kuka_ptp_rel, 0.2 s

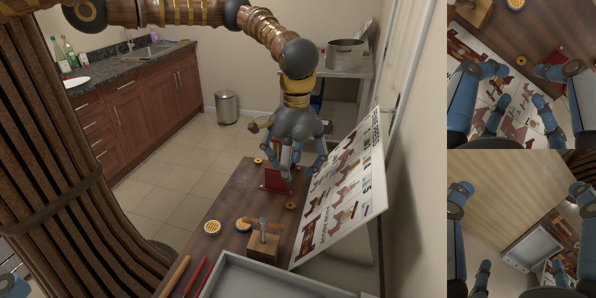R joints -34 100 85 119 79 90 5, 550 -435 368, 0 0 -100, 0 100 0, 195, tips 0 -110 179, 109 0 179, 0 109 179, -109 0 179. L joints 45 83 -99 99 -98 82 -128, 696 221 160, -1 0 -100, -100 4 1, 65, tips 0 42 179, 42 0 179, 0 -42 179, -41 0 179. Torso joints 430. Camera 809 -354 590, -41 74 -53, 90 43 -10

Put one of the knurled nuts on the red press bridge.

L: PTP_REL {A1 -0.59, A2 -2.42, A3 -2.80, A4 -1.94, A5 -2.57, A6 -2.66, A7 -0.45}
L: GRIP(64.7)
